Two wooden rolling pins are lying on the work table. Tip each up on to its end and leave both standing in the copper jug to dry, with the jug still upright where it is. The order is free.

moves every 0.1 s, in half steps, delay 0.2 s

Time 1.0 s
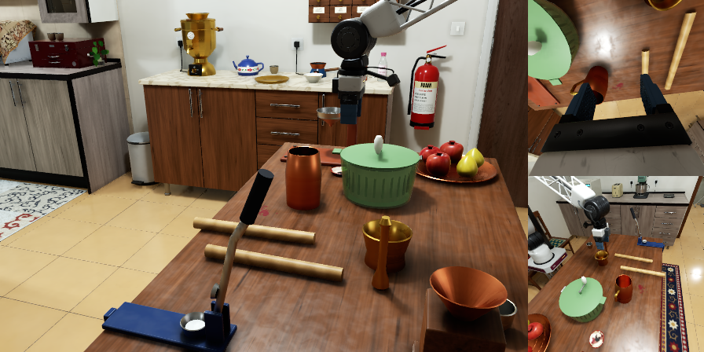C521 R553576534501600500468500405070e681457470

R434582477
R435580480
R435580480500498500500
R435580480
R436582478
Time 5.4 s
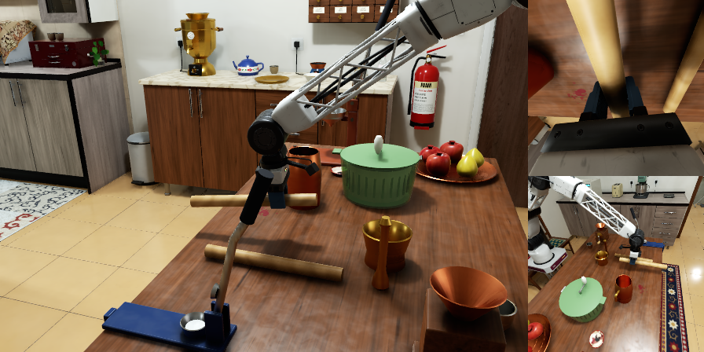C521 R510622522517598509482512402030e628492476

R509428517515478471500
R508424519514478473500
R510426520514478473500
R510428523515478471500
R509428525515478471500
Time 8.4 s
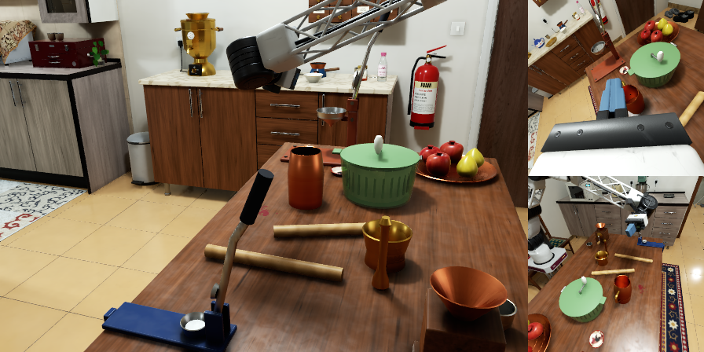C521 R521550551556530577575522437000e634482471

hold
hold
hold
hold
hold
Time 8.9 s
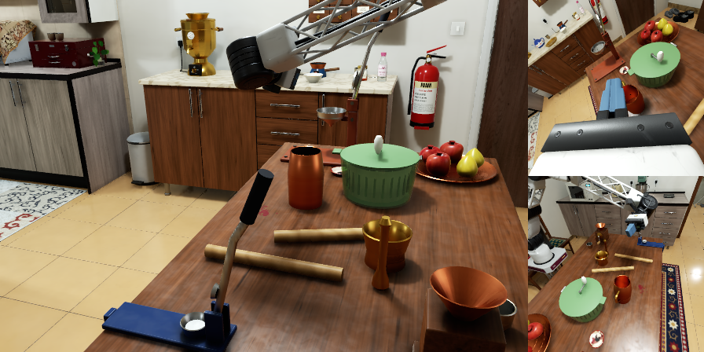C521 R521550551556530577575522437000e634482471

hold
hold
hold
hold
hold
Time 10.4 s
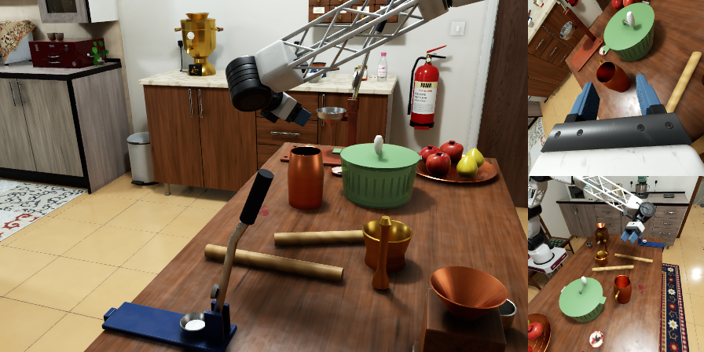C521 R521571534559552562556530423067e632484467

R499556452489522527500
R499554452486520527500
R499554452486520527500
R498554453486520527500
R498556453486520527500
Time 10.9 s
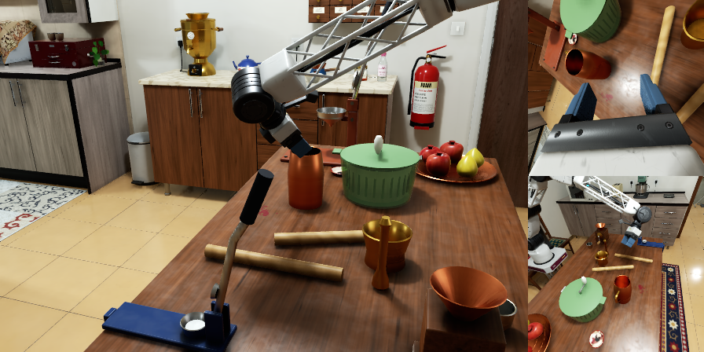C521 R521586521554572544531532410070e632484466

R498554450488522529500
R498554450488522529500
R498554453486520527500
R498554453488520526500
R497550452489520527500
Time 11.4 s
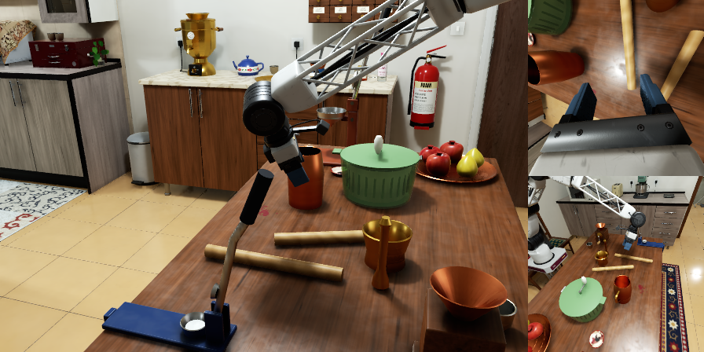C521 R521603506538589524502526403070e636483464

R498554450488520529500
R497552452486522527500
R497550452486522527500
R498554450488520526500
R499556446489516524500
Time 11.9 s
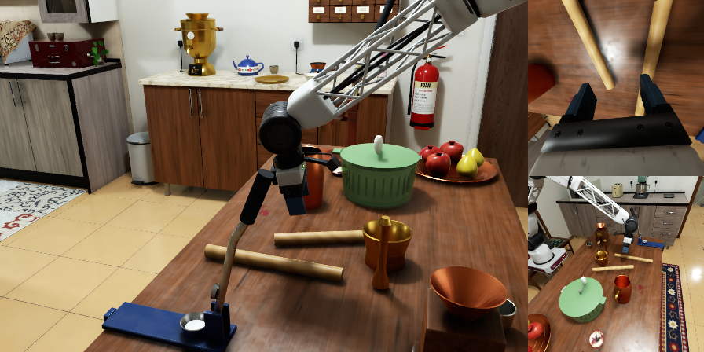C521 R520616495519598510480514403070e638482462

R497556445491514521500
R500546454495510514500
R500532470
R499518484
hold
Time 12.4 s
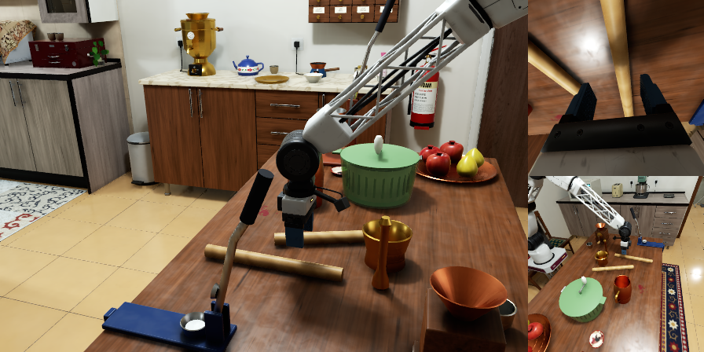C521 R519630481501600500465501406070e639482459

hold
hold
R501528498
R501556498
R502570501
R500562500
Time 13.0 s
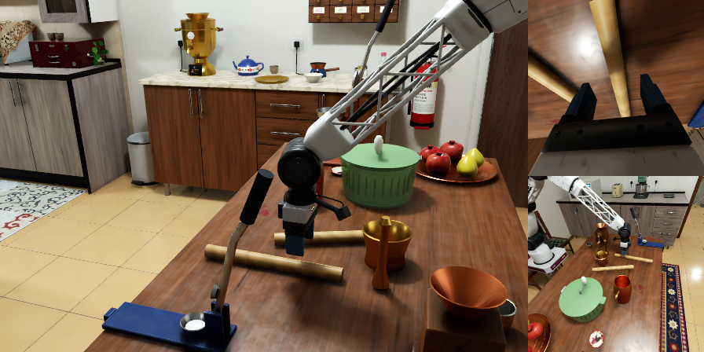C521 R519634479500600500464500407070e637484458

R500550500
R500534500
R500516500
hold
hold
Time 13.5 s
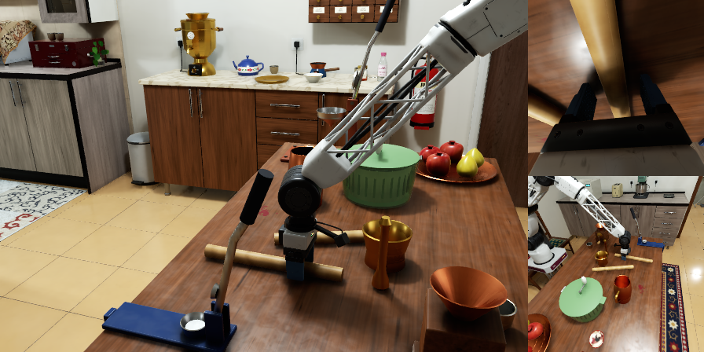C521 R519649479500600500464500407070e631491459

R500500500500500500460
R500500500500500500460
R500500500500500500460
hold
R500500500500500500460
R500500500500500500460
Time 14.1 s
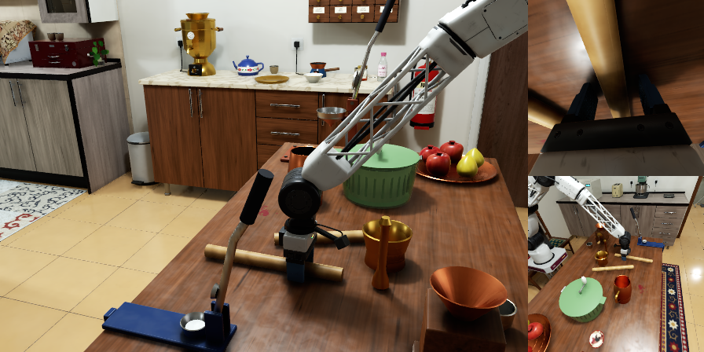C521 R519650479500600500464500407051e630491459

R500500500500500500463
hold
hold
hold
hold
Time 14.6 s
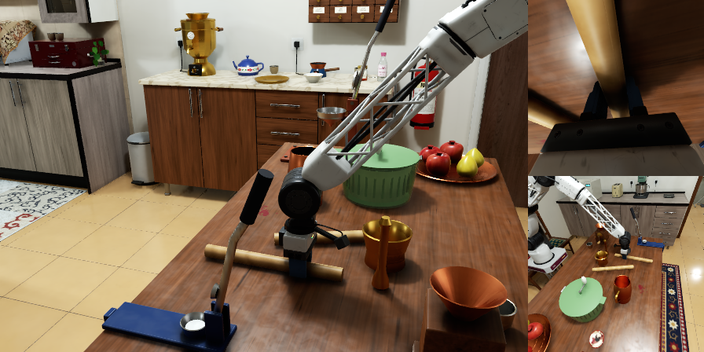C521 R519650479500600500464500407030e630491459

hold
R500474500
R500444503
R501412506496504502500
R505398506490508500500
R505392509484514498500
R507398513478520496500
R509406515472524496500
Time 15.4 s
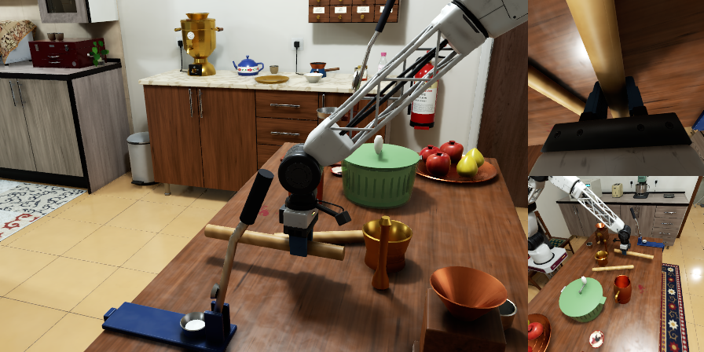C521 R520630480501600495461496408030e641481460

R507416513470526497500
R509422517471526495500
R511424519472526496500
R510426523471526498500
R510426523471524498500
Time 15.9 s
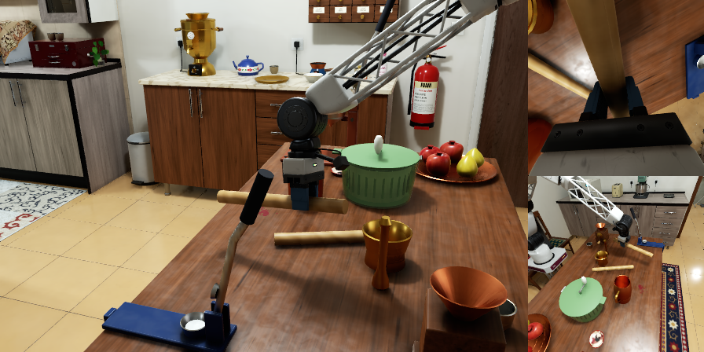C521 R523607484501595470440476423030e650474465

R511428529471524495500
R512428530471526495500
R514430534472526496500
R514430534472526496500
R514432538471524498500
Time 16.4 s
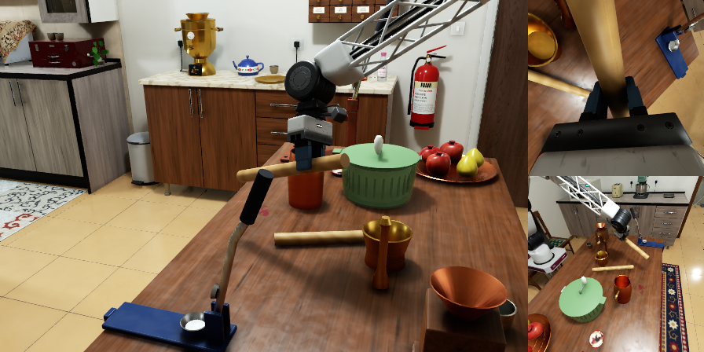C521 R525589490495585448425462446030e657470470

R514434541471524498500
R515436542471526495500
R516438545471526495500
R515440547472524496500
R515442549472524496500
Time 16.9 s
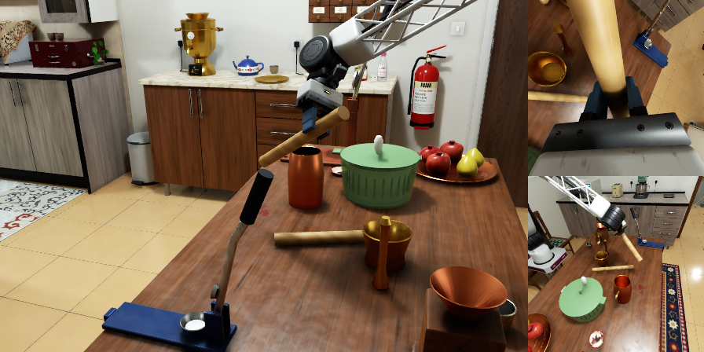C521 R530569501481567428413455481030e666466477

R514444554472526496500
R516446555472526496500
R515448557472526496500
R515450559471526498500
R512454563471524498500
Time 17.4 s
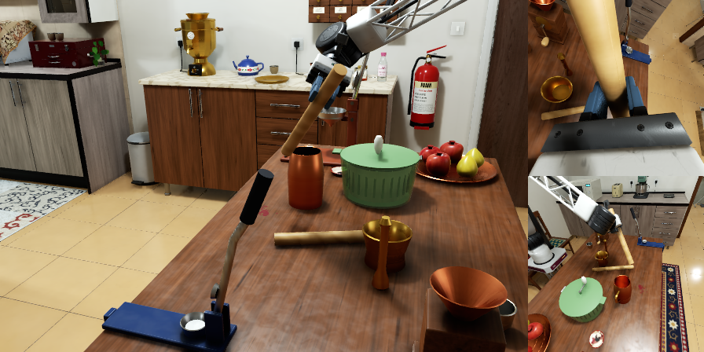C521 R534554515465547419411457514030e673464482

R513456565471524495500
R512460567471526495500
R510462569472526496500
R508464572472526496500
R505466572472526496500
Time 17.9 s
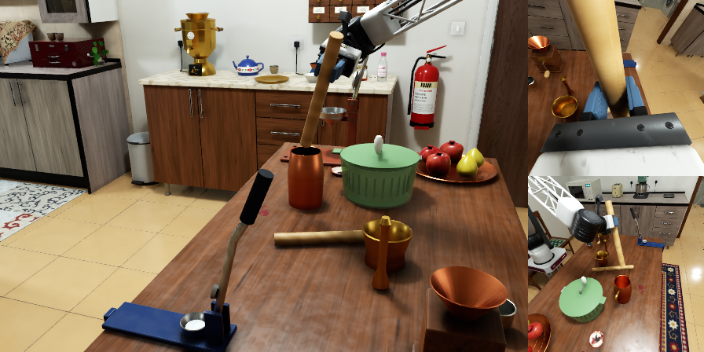C521 R538542533447526420416469545030e678463488

R501472574472526496500
R497476579471526495500
R490482585471524495500
R483488591474524498500
R469502587478520499500
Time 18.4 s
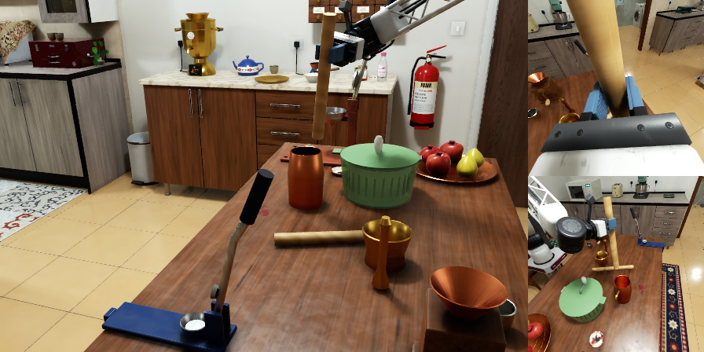C521 R538534551431510428428485567030e679464493

R454510576484514498500
R454518553491508498500
R464514530497504500500
R480508513
hold
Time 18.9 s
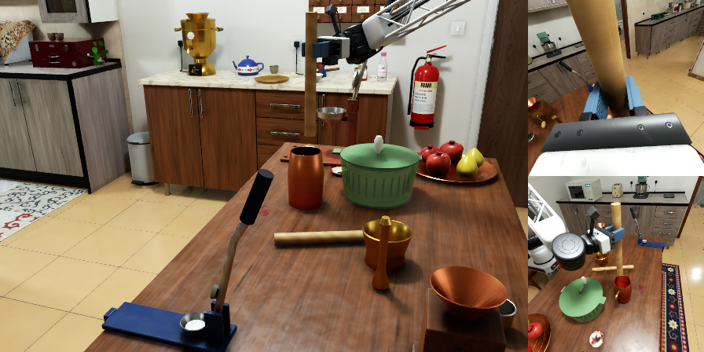C521 R529536573421500439439500579030e671473505

hold
hold
R498520499500502500500
R498542499
R498564499
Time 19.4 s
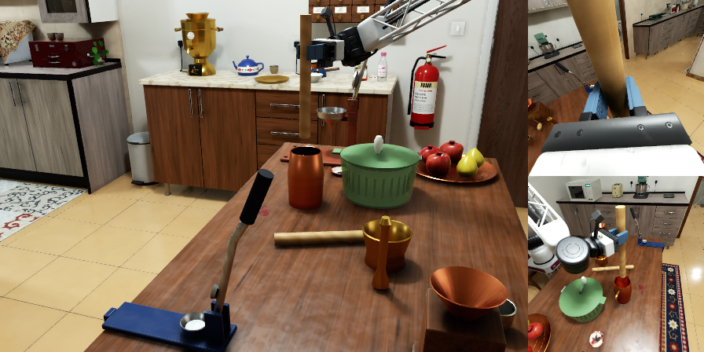C521 R527538574420500440440500580030e670473506

R498576499
R495586496
R492590494
R487592490
R486590489
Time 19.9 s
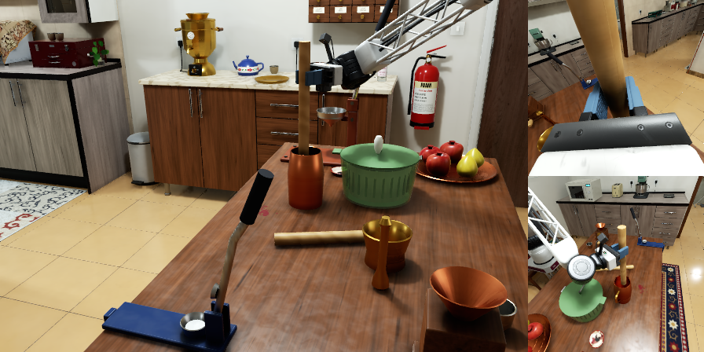C521 R526559573420500440440500580030e664480510

R489590491
R494590495
R497576498
R498560499
R500540500
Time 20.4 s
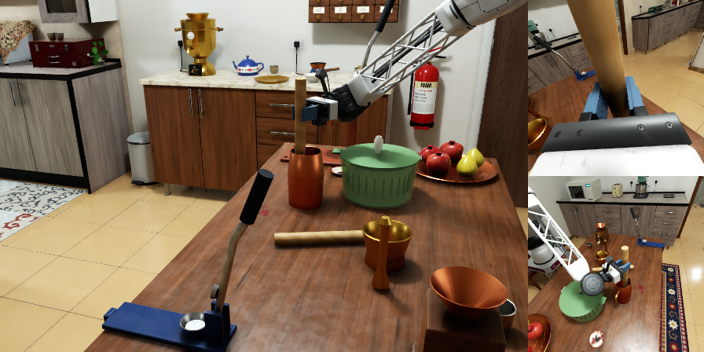C521 R524582571420500440440500580030e656490516

R500522500
R500510500
hold
hold
R500502500500500500539
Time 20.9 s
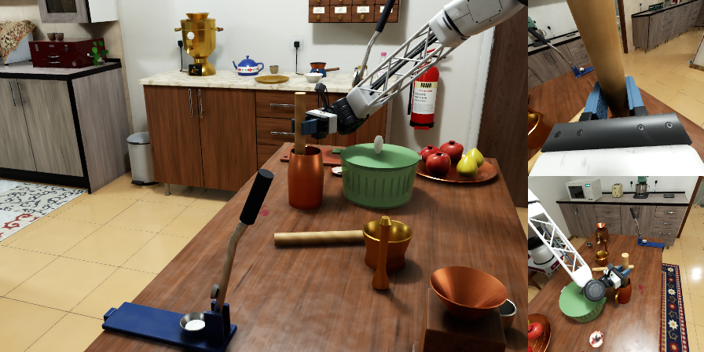C521 R524588571420500440440500580030e654492518

hold
hold
hold
hold
hold
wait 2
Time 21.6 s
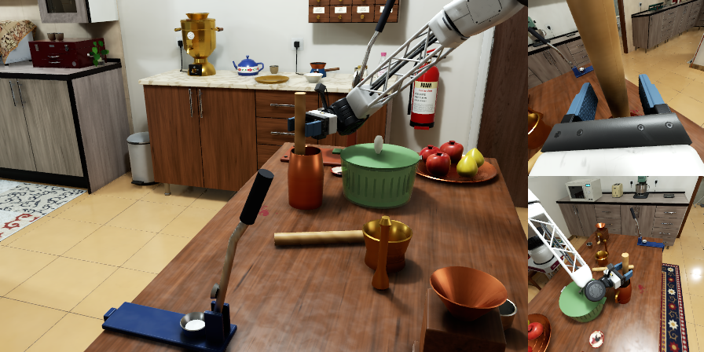C521 R524589571420500440440500580069e654492518

hold
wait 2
R520492513
R542482525
R566468526500500497500
R580462514503502492500
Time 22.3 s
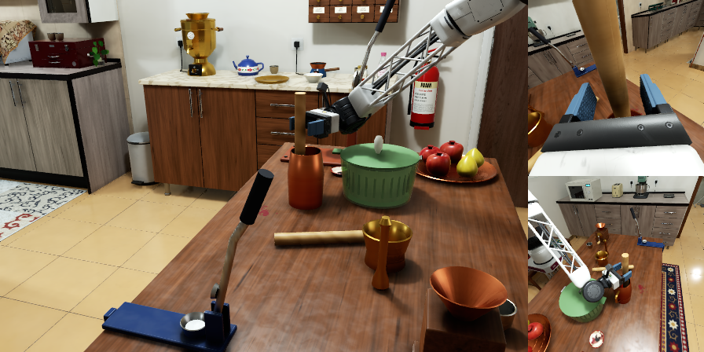C521 R528587574420500440440500580069e657491518

R572466482506506482500
R552478452508508473500
R530490438512510469500
R516502437513510467500
R506508436513510467500
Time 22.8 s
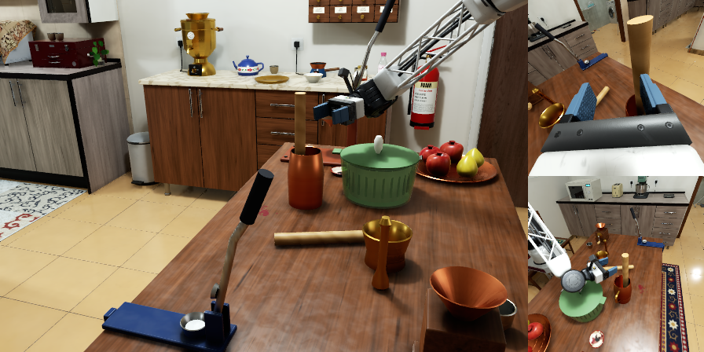C521 R543580569418515444444505583069e670479510

R499514436511510466500
R495518438511510466500
R494524440512510464500
R492526441514510465500
R490530441513512467500
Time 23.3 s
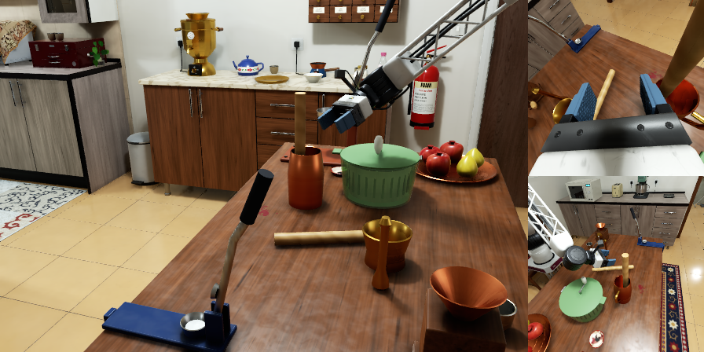C521 R544584550424549457457512589069e678466491

R487532445513512467500
R487538447511510466500
R488540450511510466500
R488544450511510466500
R485544453513510467500
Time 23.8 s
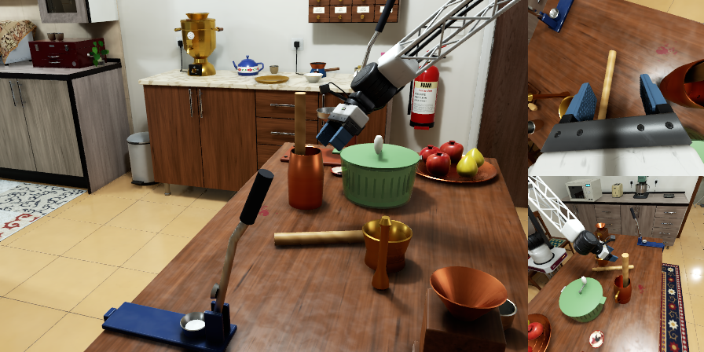C521 R541593537438572469469513594069e676463483

R485548458513512467500
R485548461511512466500
R486550462511510466500
R486554466511510466500
R486556469513512467500
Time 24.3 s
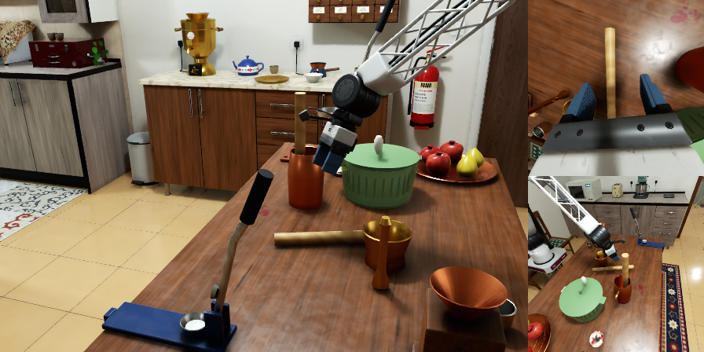C521 R536607524464592485484510598069e665465477

R485556471513512467500
R484558472511510466500
R484566475510510470500
R483568477508508476500
R485558481505504484500
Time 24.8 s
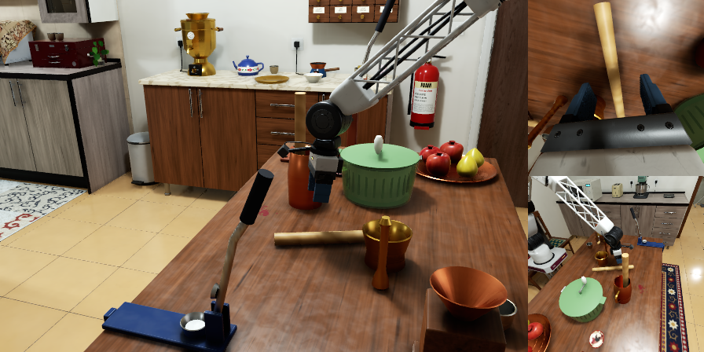C521 R532623516493600497495502600069e649473475

R487542487503502492500
R495522494
hold
hold
hold
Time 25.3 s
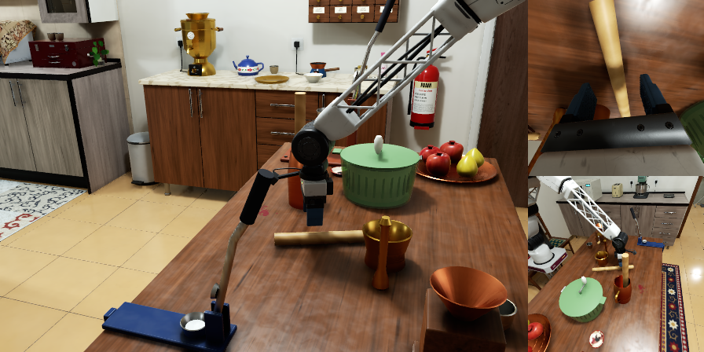C521 R530632513500600500498500600069e641479474

R500528500
R498556499
R500570500
R499562502
R500552500
R500534500
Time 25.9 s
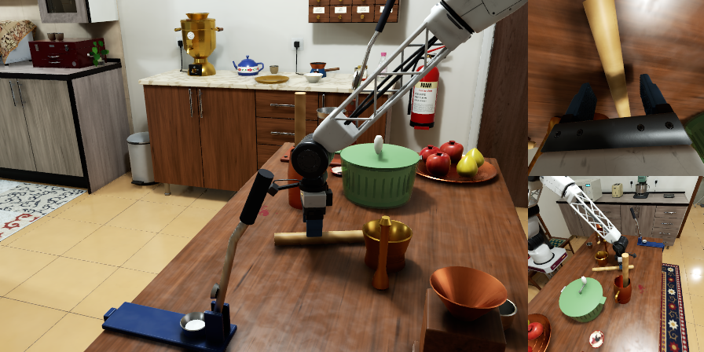C521 R529641513500600500498500600069e636483476

R498514499
R500504500
R500500500
R500500500500500500460
R500500500500500500460
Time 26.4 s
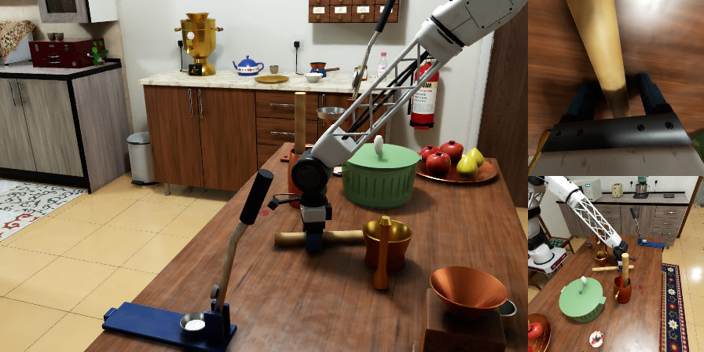C521 R529650513500600500498500600069e632487477

R500500500500500500460
hold
hold
R500500500500500500460
R500500500500500500461
hold
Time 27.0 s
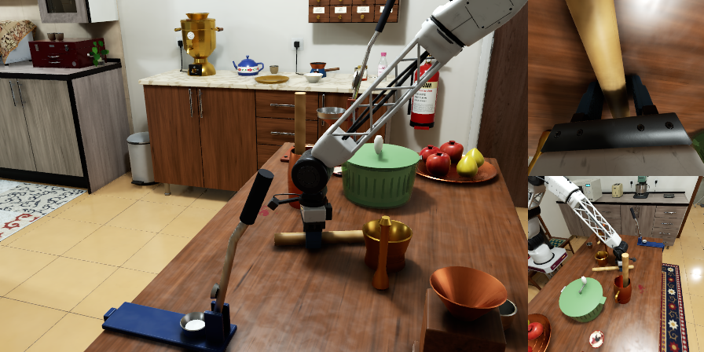C521 R529650513500600500498500600033e632487477

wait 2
R500474500
R502446501499500502500
R501416506498498506500
R502398507495496509500
R503390510494494518500
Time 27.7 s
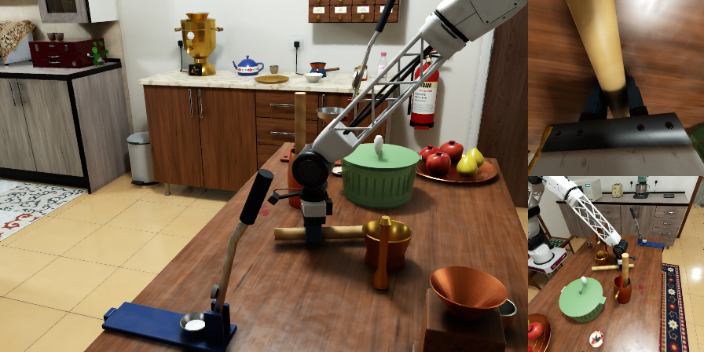C521 R530644513499600500498500600031e635485476

R506396512490492525500
R506402515488490531500
R507404518487488533500
R509406522487488533500
R510408523488488531500e563460503
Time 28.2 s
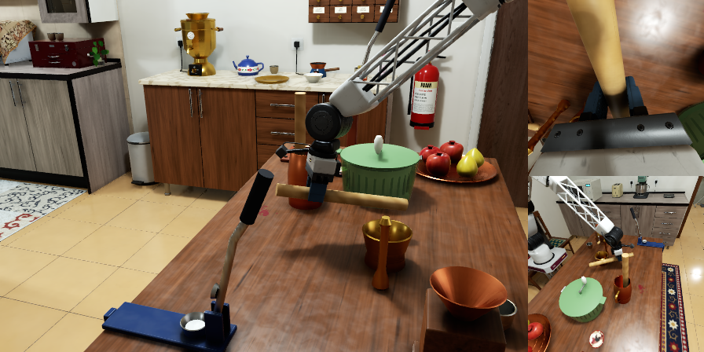C521 R530617516479598492491506599031e654470474

R512408527488488531500
R514410528487488533500
R514410534487490533500
R516412535487490533500
R516414538489488534500
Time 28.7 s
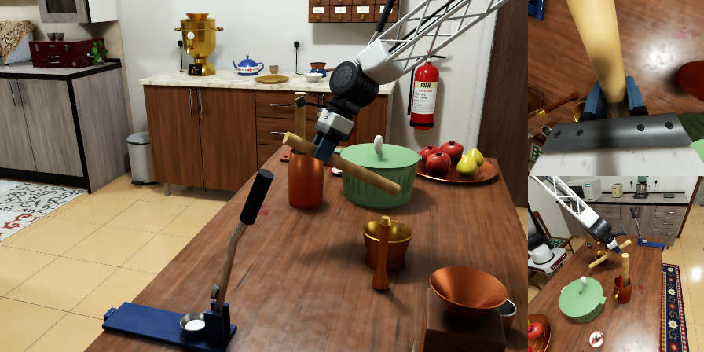C521 R534590523449583477476512596031e675459475

R517414541489488534500
R517414546487488533500
R518418549487488533500
R518420552487490533500
R517424553487490533500
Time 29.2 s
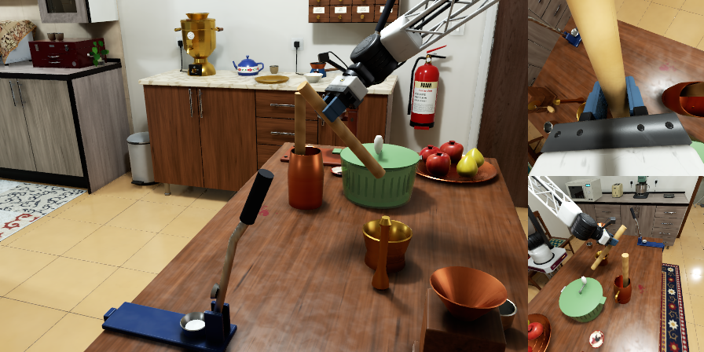C521 R538566535429560462462513591031e685457478

R516426558489488534500
R515428562489488534500
R512432567487488533500
R505438572487490533500
R495446579487490533500
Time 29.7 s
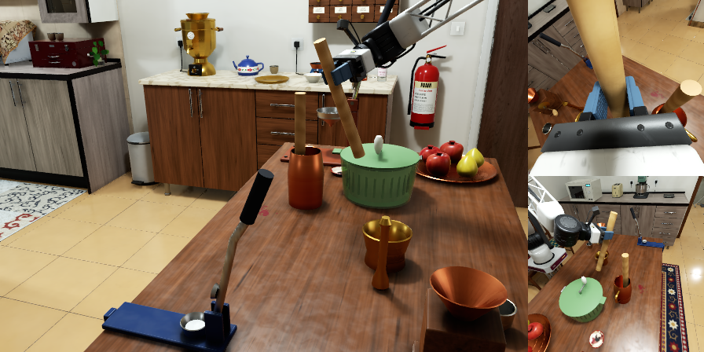C521 R542548548420533450450509586031e687458484

R483456585488490531500
R465476582490492525500
R452494569494494518500
R453506547
R464510528498500503500
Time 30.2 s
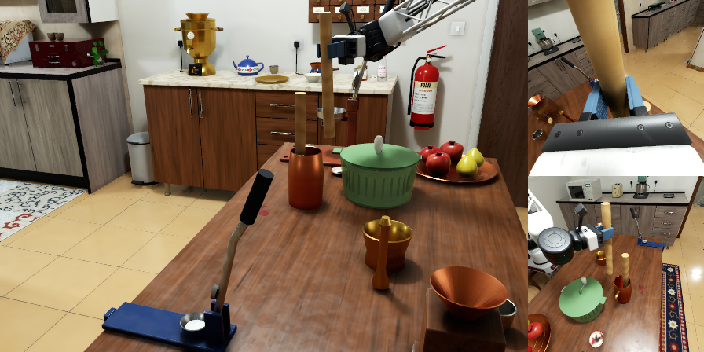C521 R538535571420503440440501580031e676468503

R479506511499500502500
hold
R500498500
hold
R500504500
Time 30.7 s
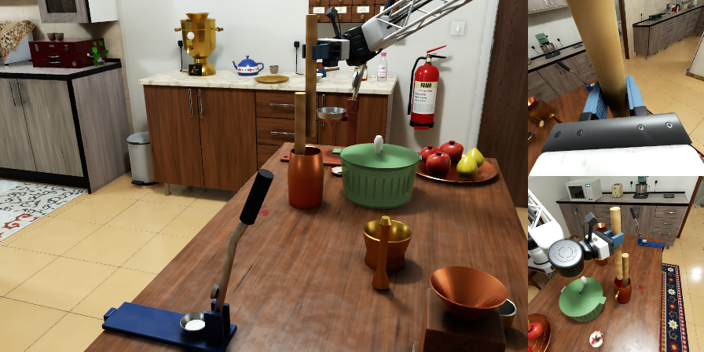C521 R531536577421500439439500579031e672472507

R498518499
R498538499
R500562500
R500578500
R500588500
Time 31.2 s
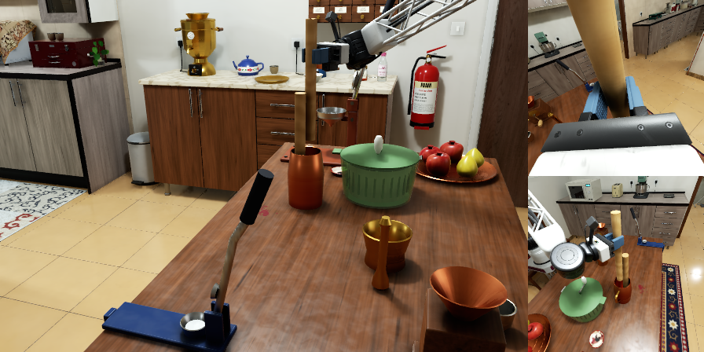C521 R531542577421500439439500579031e670474508

R501590498
R501592498
R500590500
R500592500
R500590500
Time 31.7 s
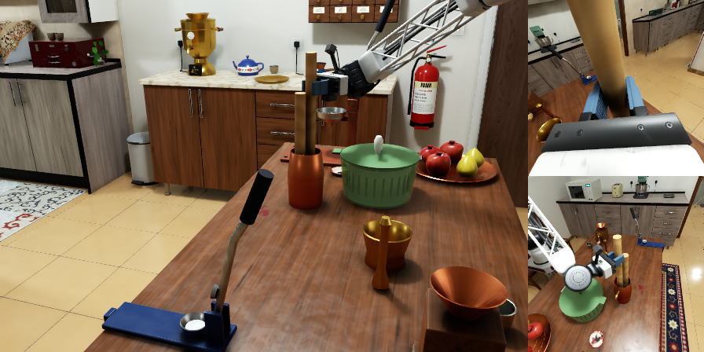C521 R531566576421500439439500579031e664483515

R500576500
R500560500
R500538500
R500524500
hold
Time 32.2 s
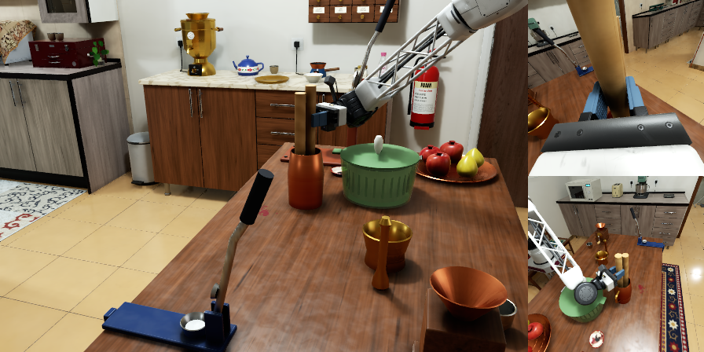C521 R531585576421500439439500579031e659490520

R500502500
R500502500500502500500
hold
hold
R500502500500500500539
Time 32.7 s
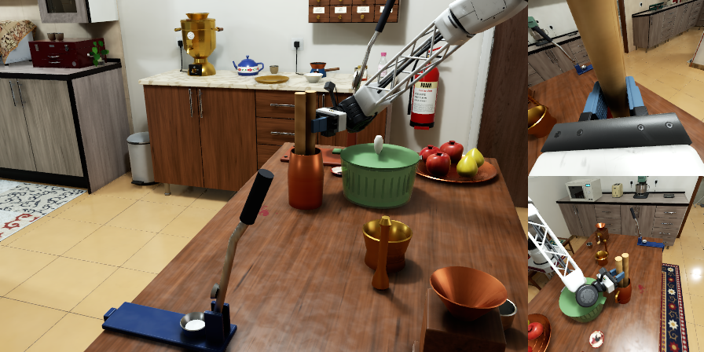C521 R531588576420500440440500580031e658491521

hold
hold
hold
hold
hold
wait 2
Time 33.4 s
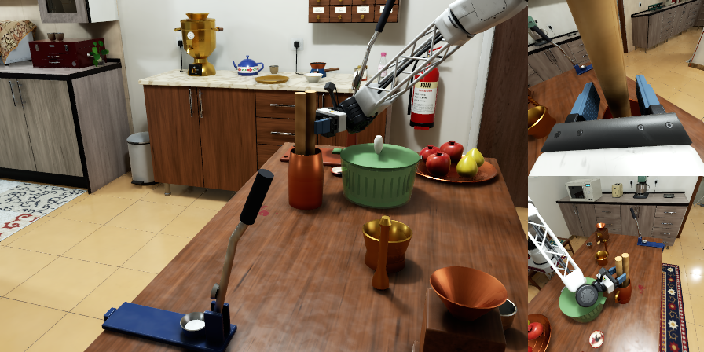C521 R531589576420500440440500580070e658491520

R502500501
R514496511
R533490523
R552480530
R568472530
R574464522
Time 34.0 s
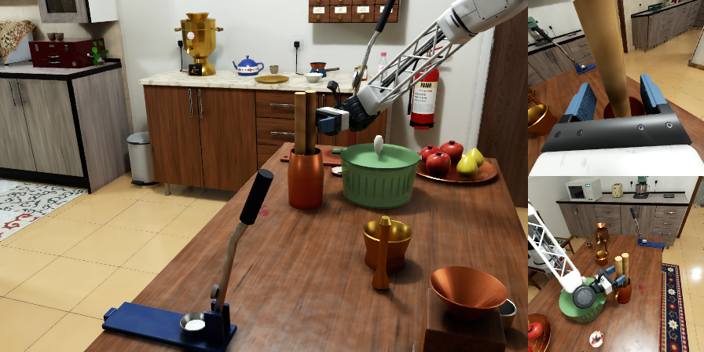C521 R536587580420500440440500580070e662489522

R573458510
R565452494
R558452484
R542460482
R529472485
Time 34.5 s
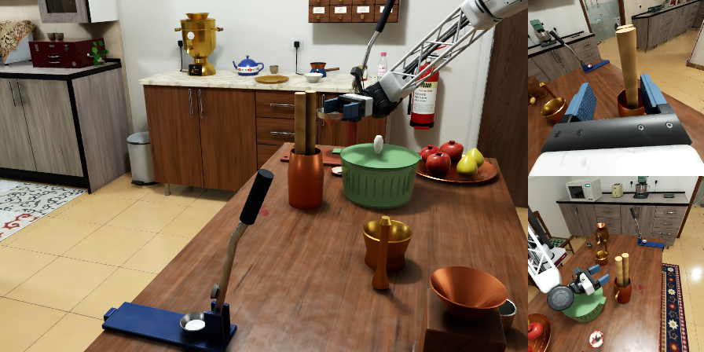C521 R553578583420500440440500580070e673481519

R515486491
R505494496
hold
hold
hold
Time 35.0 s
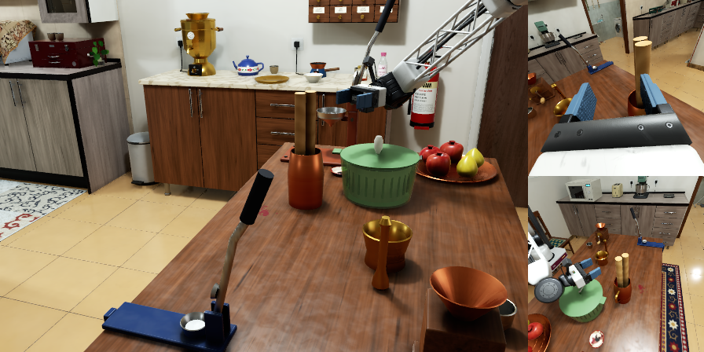C521 R560571580420500440440500580070e679475514

hold
hold
hold
hold
hold
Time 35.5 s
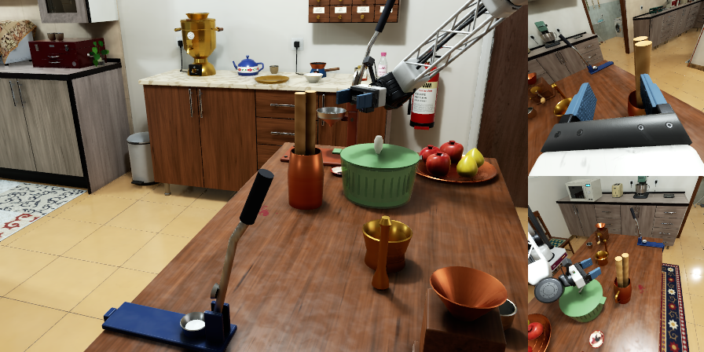C521 R560571580420500440440500580070e679476514

hold
hold
hold
hold
hold
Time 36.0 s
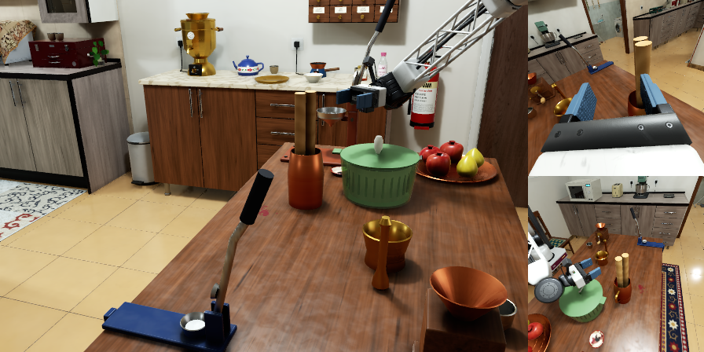C521 R560571580420500440440500580070e679476514

done
